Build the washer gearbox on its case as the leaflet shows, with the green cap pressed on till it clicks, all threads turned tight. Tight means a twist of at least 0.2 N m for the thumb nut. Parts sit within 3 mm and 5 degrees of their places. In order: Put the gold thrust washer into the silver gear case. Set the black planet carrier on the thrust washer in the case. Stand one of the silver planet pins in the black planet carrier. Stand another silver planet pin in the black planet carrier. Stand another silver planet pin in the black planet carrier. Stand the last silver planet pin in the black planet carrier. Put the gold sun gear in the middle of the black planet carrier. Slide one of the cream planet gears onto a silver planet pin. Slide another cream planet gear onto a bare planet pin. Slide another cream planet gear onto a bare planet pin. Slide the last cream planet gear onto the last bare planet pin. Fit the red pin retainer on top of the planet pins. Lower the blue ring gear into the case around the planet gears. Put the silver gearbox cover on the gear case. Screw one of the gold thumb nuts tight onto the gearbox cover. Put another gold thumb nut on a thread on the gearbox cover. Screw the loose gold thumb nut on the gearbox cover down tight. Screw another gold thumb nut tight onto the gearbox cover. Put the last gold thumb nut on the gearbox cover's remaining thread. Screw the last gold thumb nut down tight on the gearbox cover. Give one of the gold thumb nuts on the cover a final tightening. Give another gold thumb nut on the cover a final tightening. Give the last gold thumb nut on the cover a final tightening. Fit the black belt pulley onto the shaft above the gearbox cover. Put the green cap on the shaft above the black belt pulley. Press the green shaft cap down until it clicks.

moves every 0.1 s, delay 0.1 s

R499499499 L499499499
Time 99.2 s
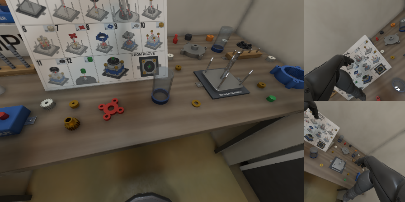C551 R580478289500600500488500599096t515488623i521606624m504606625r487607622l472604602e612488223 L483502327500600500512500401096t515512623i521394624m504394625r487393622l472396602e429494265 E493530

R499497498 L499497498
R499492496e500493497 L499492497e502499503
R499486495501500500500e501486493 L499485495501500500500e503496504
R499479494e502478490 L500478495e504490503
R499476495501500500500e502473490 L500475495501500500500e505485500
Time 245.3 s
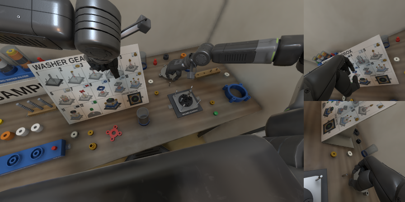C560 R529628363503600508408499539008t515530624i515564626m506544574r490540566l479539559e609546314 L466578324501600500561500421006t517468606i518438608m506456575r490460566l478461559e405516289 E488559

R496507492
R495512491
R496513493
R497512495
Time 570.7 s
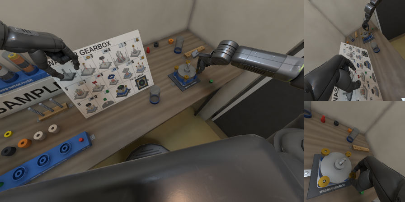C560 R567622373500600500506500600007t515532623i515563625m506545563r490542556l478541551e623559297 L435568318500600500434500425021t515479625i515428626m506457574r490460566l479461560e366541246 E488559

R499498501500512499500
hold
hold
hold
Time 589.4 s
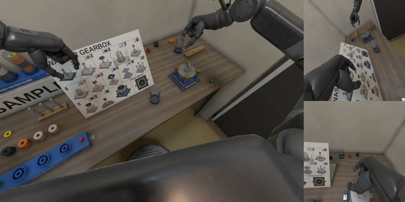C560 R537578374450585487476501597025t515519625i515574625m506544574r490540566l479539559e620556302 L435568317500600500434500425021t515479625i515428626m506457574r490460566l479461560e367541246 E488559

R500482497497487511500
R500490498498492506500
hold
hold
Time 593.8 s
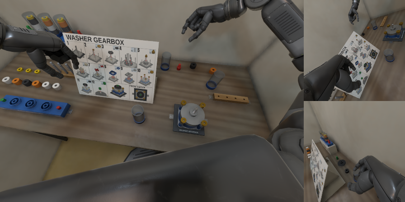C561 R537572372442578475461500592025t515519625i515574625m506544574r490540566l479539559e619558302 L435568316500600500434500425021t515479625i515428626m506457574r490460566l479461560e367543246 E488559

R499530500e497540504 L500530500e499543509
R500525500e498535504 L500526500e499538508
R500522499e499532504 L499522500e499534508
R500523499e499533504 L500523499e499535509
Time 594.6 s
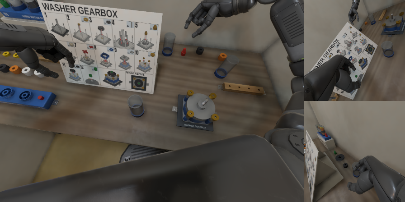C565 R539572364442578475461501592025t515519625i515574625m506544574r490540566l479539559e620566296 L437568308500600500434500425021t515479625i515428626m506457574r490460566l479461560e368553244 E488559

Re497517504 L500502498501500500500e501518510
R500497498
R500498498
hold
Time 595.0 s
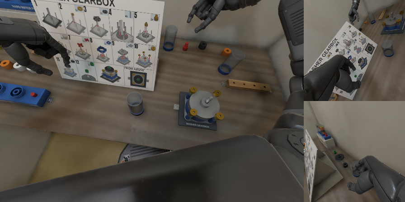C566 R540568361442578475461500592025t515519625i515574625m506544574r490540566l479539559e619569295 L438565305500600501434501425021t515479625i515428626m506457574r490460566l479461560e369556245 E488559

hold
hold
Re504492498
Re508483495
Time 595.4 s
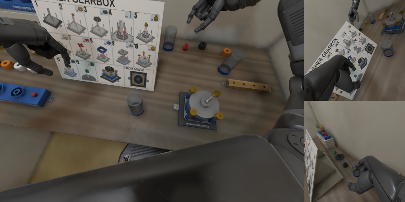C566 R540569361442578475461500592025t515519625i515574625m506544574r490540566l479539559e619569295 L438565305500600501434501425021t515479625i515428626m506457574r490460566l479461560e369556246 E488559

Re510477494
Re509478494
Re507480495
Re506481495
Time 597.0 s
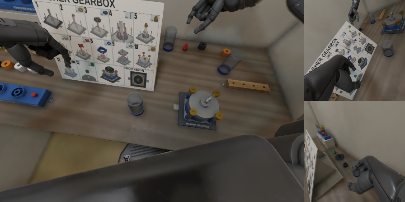C566 R540569361442578475461500592025t515519625i515574625m506544574r490540566l479539559e625549291 L438566306500600501434501425021t515479625i515428626m506457574r490460566l479461560e369556246 E488559

R473503518
R466504522
R461505525e474499532
R460505527501500500500e471498532
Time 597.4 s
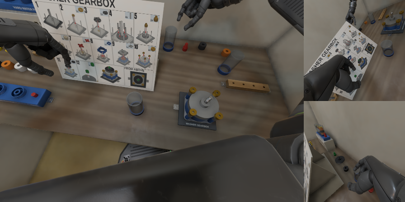C566 R530571368442578475461501592025t515519625i515574625m506544574r490540566l479539559e620549299 L438566306500600501434501425021t515479625i515428626m506457574r490460566l479461560e369556246 E488559

R460506526
R460507524
R460512519500500500500
R460514516
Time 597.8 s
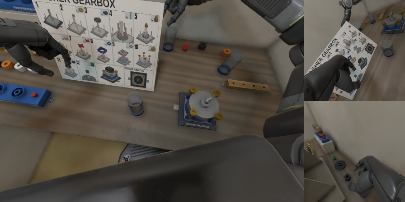C566 R516573377442578475460500592025t515519625i515574625m506544574r490540566l479539559e608549311 L438566306500600501434501425021t515479625i515428626m506457574r490460566l479461560e369556245 E488559

R461517512
R461517510e471504518
R462518508e472504516
R464517508e471504515
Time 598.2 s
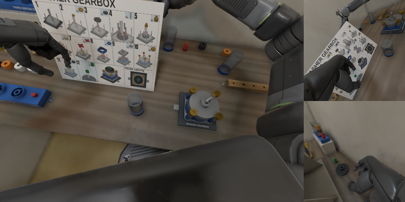C566 R499580383442578475460501592025t515519625i515574625m506544574r490540566l479539559e596551319 L438565305500600501434501425021t515479625i515428626m506457574r490460566l479461560e369556245 E488559

R466516507e471506513
R467517507e470507512
R468517506e470508511
R469518506e470508510
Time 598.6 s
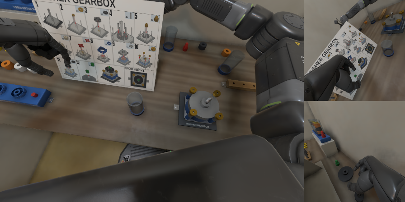C566 R487586385442578475460500592025t515519625i515574625m506544574r490540566l479539559e585553324 L438565305500600501434501425021t515479625i515428626m506457574r490460566l479461560e369556245 E488559

R472517506
R474518505
R477517504
R478516504
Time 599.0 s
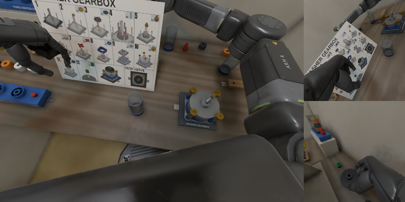C566 R475594388442578475460501592025t515519625i515574625m506544574r490540566l479539559e574556327 L438565305500600501434501425021t515479625i515428626m506457574r490460566l479461560e369556245 E488559

R480514503
R483512503
R490507501
hold
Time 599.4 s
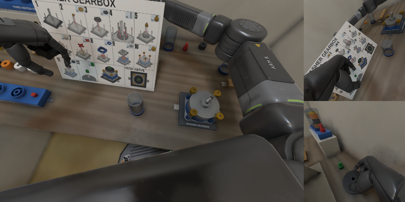C566 R467600389442578475460500592025t515519625i515574625m506544574r490540566l479539559e566560328 L438565305500600501434501425021t515479625i515428626m506457574r490460566l479461560e369556245 E488559

R501499499
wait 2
L501499499
hold
R501503499
R502507500
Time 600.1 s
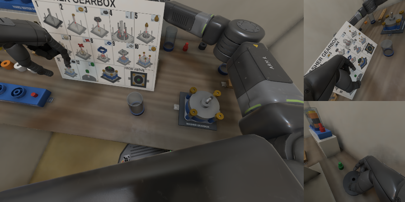C566 R467600389442578475461500592025t515519625i515574625m506544574r490540566l479539559e565560328 L438565305500600501434501425021t515479625i515428626m506457574r490460566l479461560e369556245 E488559

R502513500
R502514500
R501513499
R501510499
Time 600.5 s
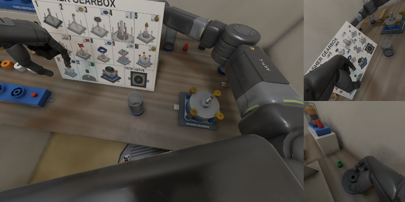C566 R467605389442578475460500592025t515519625i515574625m506544574r490540566l479539559e564563327 L438565305500600501434501425021t515479625i515428626m506457574r490460566l479461560e369556245 E488559

hold
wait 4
R502499500
hold
hold
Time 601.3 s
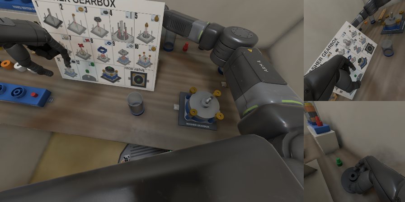C566 R467608389442578475461500592025t515519625i515574625m506544574r490540566l479539559e564565327 L438565305500600501434501425021t515479625i515428626m506457574r490460566l479461560e369556245 E488559

hold
Rt500506500i500495500
hold
Rt500505500i500495500
Rt500505500i500495500
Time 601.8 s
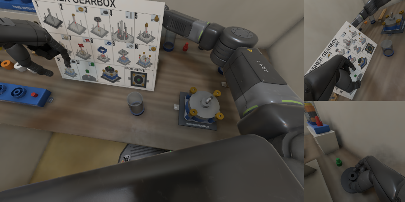C566 R467608389442578475461500592018t516524625i515570625m506544574r490540566l479539559e564565327 L438565305500600501434501425021t515479625i515428626m506457574r490460566l479461560e369556245 E488559

Rt499505500i499495500
Rt499505500i499495500
Rt500505499i501495499
R501499499t501511497i502490497m500500497r500500497l500501498
Rt501513496i502488496l501500497
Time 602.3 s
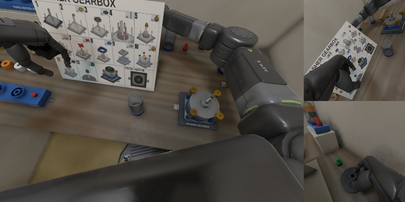C566 R467608390442578475461500592014t515526625i515567626m506544574r490540566l479539559e564565327 L438565305500600501434501425021t515479625i515428626m506457574r490460566l479461560e369556245 E488559

Rt500507498i501493498m500500497r500500497l501501497
Rm500500497r500500497l501501498
Rm500500497r500500497l500500498
Rm500500497r500500497l500500498
hold
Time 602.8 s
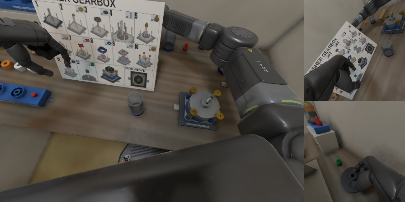C566 R467608389442578475461500592013t515527624i516567625m507544569r490540562l479540556e564565327 L438565305500600501434501425021t515479625i515428626m506457574r490460566l479461560e369556245 E488559

Rm500500497r500501498l500501498
hold
hold
Rm500501498r500501499l500501499
hold
hold
Rr499501499
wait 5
R501498499501500500500
hold
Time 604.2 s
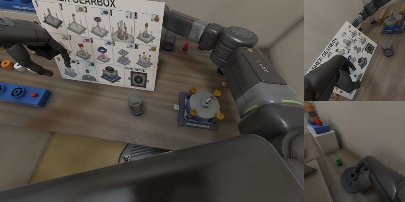C566 R467608389442578475461500592013t515527624i515567625m507545564r490542557l478542552e564565327 L438565305500600501434501425021t515479625i515428626m506457574r490460566l479461560e369556245 E488559

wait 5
R501499499
hold
hold
Rt500503499i500497499
Rt499500500i500499500
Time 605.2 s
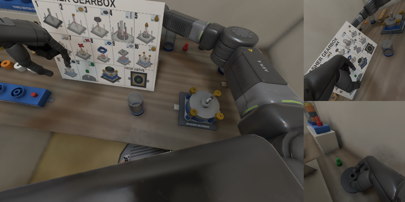C566 R467608389442578476461500592013t515527624i515567625m507545564r490542557l478542552e564565327 L438565305500600501434501425021t515479625i515428626m506457574r490460566l479461560e369556245 E488559

Rt500499500i500501500
Rt500498500i500501500
Rt500498500i500502500
Rt500498500
Rt500498500
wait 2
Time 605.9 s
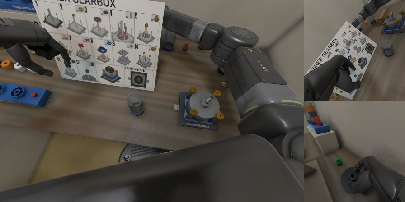C566 R467608389442578476461500592018t515524624i515570625m507545564r490542557l478542552e564565327 L438565305500600501434501425021t515479625i515428626m506457574r490460566l479461560e369556245 E488559

Rt500505500i500495500m500499511r500498509l501497508
hold
Rt500505500i500495500
Rt500503499i501496499l500500501
Rt500509497i501490497m500500498r500500498l500501498
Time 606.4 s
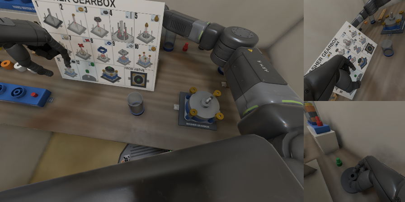C566 R467608389442578476461500592014t515526625i515567626m507543574r490540566l479539560e564565327 L438565305500600501434501425021t515479625i515428626m506457574r490460566l479461560e369556245 E488559

Rt501515496i502485495m500500497r500500497l501500497
Rt500509498i501491498m500500497l501501497
Rt500507499i501494499m500500497r500500497l501501497
Rm500500497r500500497
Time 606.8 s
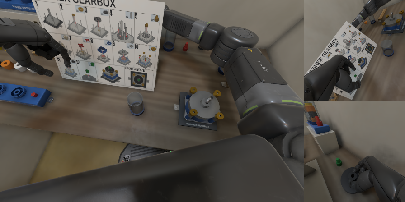C566 R467608389442578476461500592013t515527624i515565625m507544572r490540563l479539557e564565327 L438565305500600501434501425021t515479625i515428626m506457574r490460566l479461560e369556245 E488559

Ri501493498m500500497l500500498
Rm500500497r500501497l500500498
hold
Rm500500497r500501498l500501498
hold
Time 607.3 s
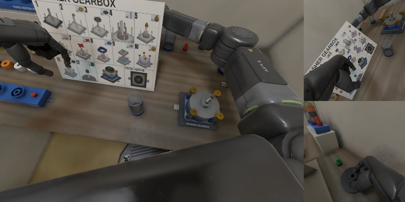C566 R467608389442578476461500592013t515527624i515566625m507544567r490541559l479540554e564565327 L438565305500600501434501425021t515479625i515428626m506457574r490460566l479461560e369556245 E488559

hold
Rm500501499r500501499l500501499
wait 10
R501499499499500500500
hold
hold
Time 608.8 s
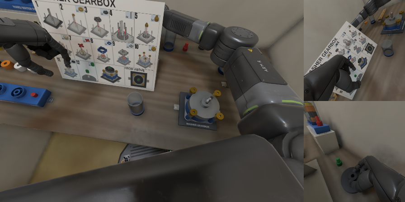C566 R467608389442578475461500592013t515527624i515566625m507545564r490542557l478542552e564565327 L438565305500600501434501425021t515479625i515428626m506457574r490460566l479461560e369556245 E488559

hold
R502491499e501493501
R502482499e503489502
R504473499501500501500e506485502
R506471498t502507498m500500499r500501499
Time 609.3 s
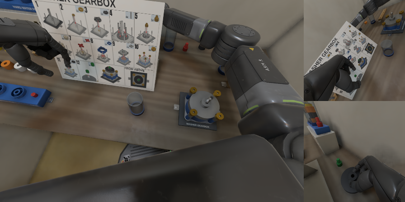C566 R467605389442578475461501592014t515527624i515566625m507545564r490542557l478542552e564563327 L438565305500600501434501425021t515479625i515428626m506457574r490460566l479461560e369556245 E488559

R512469498t502509498i501491498
R516469497t502511497i501490497
R521470495t502512497i502488497
R524471495t502514496i502486496
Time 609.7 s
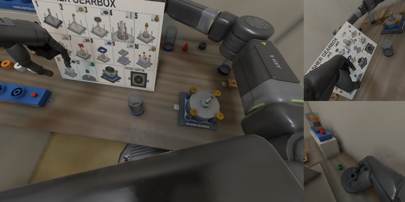C566 R471595389442578475461500592013t515527624i515566625m507545563r490543556l478542551e569557327 L438565305500600501434501425021t515479625i515428626m506457574r490460566l479461560e369556245 E488559

R527473493t502515496i502485496
R528473492t502516495i502484495
R530472491e528487492
R532474490e528488491
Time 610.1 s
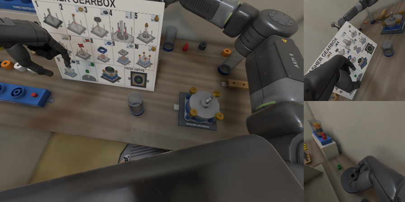C566 R480584387442578475461500592012t515528624i515566625m507545563r490543556l478542551e579553326 L438565305500600501434501425021t515479625i515428626m506457574r490460566l479461560e369556245 E488559

R534475489500499500500e529489489
R536475488
R538477487
R540481485
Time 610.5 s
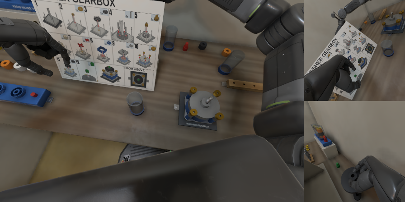C566 R493575383442578475460499592012t515528624i515566625m507545563r490543556l478542551e590548322 L438565305500600501434501425021t515479625i515428626m506457574r490460566l479461560e369556245 E488559

R542486483
R543490481
R545493480
R546494479e534499472
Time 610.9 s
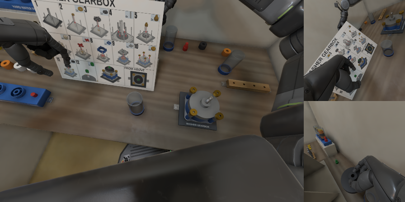C566 R508569378442578475460499592012t515528624i515566625m507545563r490543556l478542551e603548314 L438565305500600501434501425021t515479625i515428626m506457574r490460566l479461560e369556245 E488559

R546495478
R546495476
R545495475
R543495475
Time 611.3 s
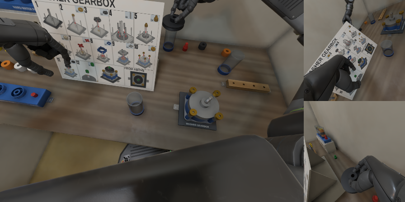C566 R526568370442578475460499592012t515528624i515566625m507545563r490543556l478542551e616548303 L438565305500600501434501425021t515479625i515428626m506457574r490460566l479461560e369556245 E488559

R537496478
R528496483
R516497490
R506498495
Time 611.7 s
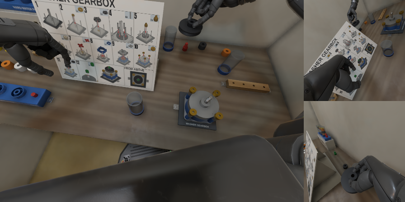C566 R540567362442578475460499592012t515528624i515566625m507545563r490543556l478542551e625549292 L438565306500600501434501425021t515479625i515428626m506457574r490460566l479461560e369556246 E488559

hold
hold
hold
hold
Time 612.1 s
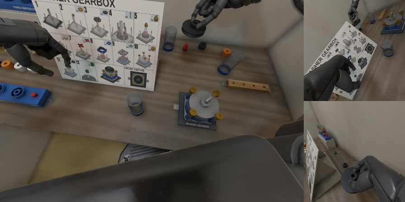C566 R542567361442578475460500592012t515528624i515566625m507545563r490543556l478542551e626549290 L438565306500600501434500425021t515479625i515428626m506457574r490460566l479461560e369556245 E488559

hold
R499498499
R498498499
hold
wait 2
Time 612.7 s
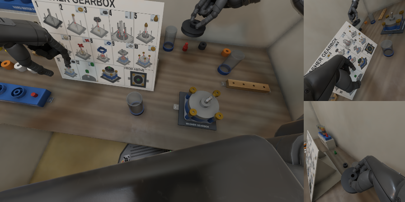C566 R541567361442578475460500592012t515528624i515566625m507545563r490543556l478542551e625549291 L438565306500600501434501425021t515479625i515428626m506457574r490460566l479461560e369556245 E488559

B500501499
B498506491
B495515475
B492526457
B490536443
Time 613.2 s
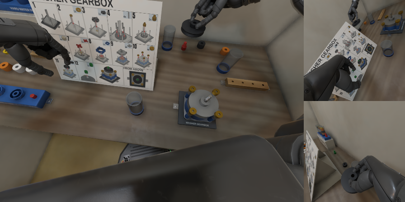C566 R541567361442577475460500592012t515528624i515566625m507545563r490543556l478542551e624549290 L437565305500600500434500425021t515479625i515428626m506457574r490460566l479461560e368556244 E488559

R497497497 B488541435
Rt501515496 B488544431
B488542434
B490537441
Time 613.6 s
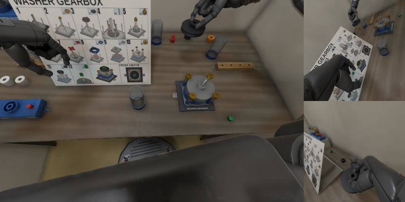C565 R541566361442578475460500592012t515528624i515566625m507545563r490543556l478542551e626549291 L437565305500600501434501425021t515479625i515428626m506457574r490460566l479461560e369556245 E488559

B492528454
B495518469
B497508486
B495506488
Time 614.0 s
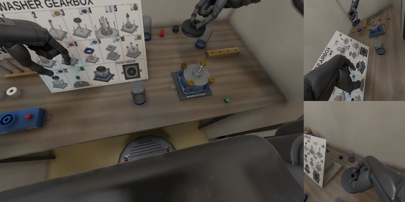C565 R542566361442578475460500592012t515528624i515566625m507545563r490543556l478542551e626549290 L438566306500600501434501425021t515479625i515428626m506457574r490460566l479461560e369556247 E488559

B490512475
B483522456
B477530442
B474535434
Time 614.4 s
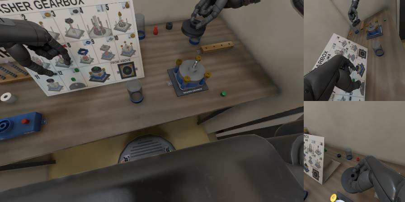C566 R541567361442577474460500592012t515528624i515566625m507545563r490543556l478542551e624549289 L437565305500600500434500425021t515479625i515428626m506457574r490460566l479461560e367556244 E488559

B473536432
B475535435
B478530443
B483523454
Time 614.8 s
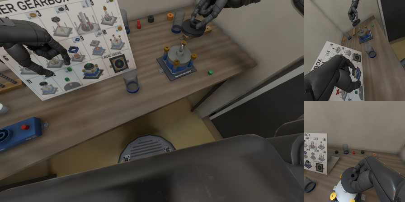C565 R541566361442578475460499592012t515528624i515566625m507545563r490543556l478542551e626549292 L438565306500600501434501425021t515479625i515428626m506457574r490460566l479461560e369556246 E488559

B489514471
hold
hold
hold
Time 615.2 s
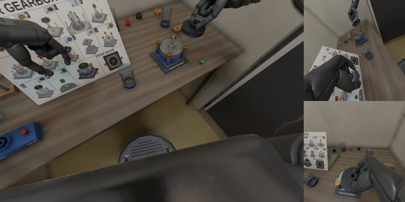C565 R541566361442578475460499592012t515528624i515566625m507545563r490543556l478542551e626549292 L438565306500600501434501425021t515479625i515428626m506457574r490460566l479461560e369556247 E488559

hold
hold
R499497497500500500500
R499498498
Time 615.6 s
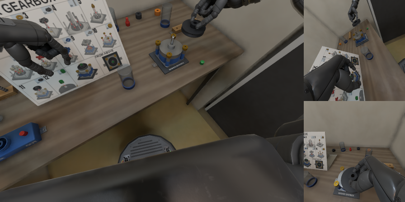C566 R541567361442577475460500592012t515528624i515566625m507545563r490543556l478542551e625549290 L438565305500600500434500425021t515479625i515428626m506457574r490460566l479461560e369556245 E488559

hold
hold
R491502501500505500500
R481505502500510499500
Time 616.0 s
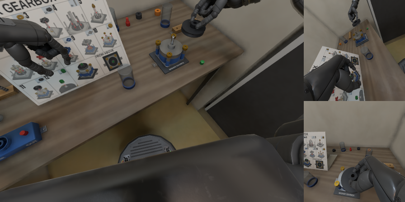C566 R541567361442577475460500592012t515528624i515566625m507545563r490543556l478542551e625549291 L438565306500600501434501425021t515479625i515428626m506457574r490460566l479461560e369556245 E488559

R469509504500516499500
R464511505501520499500
R468514504501518500500
R477514503501513500500
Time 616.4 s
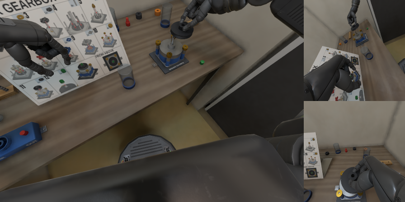C566 R532570363439578485477500597012t515528624i515566625m507545563r490543556l478542551e623549294 L438565306500600501434500425021t515479625i515428626m506457574r490460566l479461560e369556246 E488559

R489510502
R496504500
R500499499
hold
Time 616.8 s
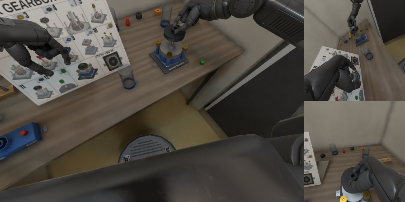C566 R525575364438578493488500599012t515528624i515566625m507545563r490543556l478542551e621549297 L438565306500600501434501425021t515479625i515428626m506457574r490460566l479461560e369556245 E488559

hold
R500501499500501501500
R499503498
R499505498
R500505498
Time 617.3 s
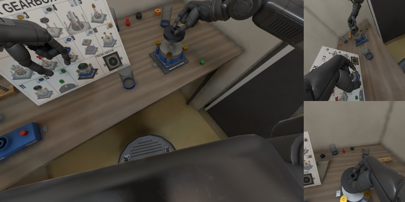C566 R525576364437578493489500599012t515528624i515566625m507545563r490543556l478542551e621550297 L438565306500600501434501425021t515479625i515428626m506457574r490460566l479461560e369556245 E488559

R501505499
R501504499
R500502499
hold
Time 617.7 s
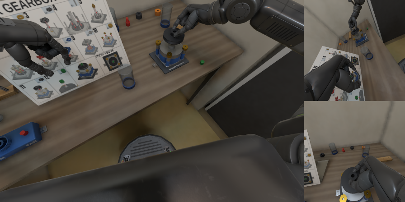C566 R525578364437578493489500599012t515528624i515566625m507545563r490543556l478542551e622550296 L438565306500600501434501425021t515479625i515428626m506457574r490460566l479461560e369556245 E488559

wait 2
R500501498
R500505498
R500510499
R500512499t503515496
